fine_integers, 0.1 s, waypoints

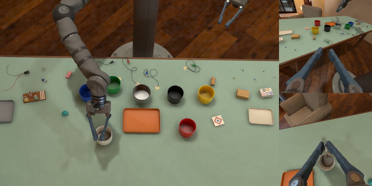R 720 -612 947, 60 -32 -73, -47 -88 0, 8. L 424 228 943, 45 -79 -42, -88 -47 -5, 23. Camera 1294 -753 2422, -41 24 -88, 45 89 3
71956,-61195,94695,26909,-6706,10519,844,42449,22813,94337,19405,-12008,12868,2313

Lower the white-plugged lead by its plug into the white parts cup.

69821,-59962,90382,27588,-6901,9179,753,42463,22759,94292,19401,-12008,12865,2313
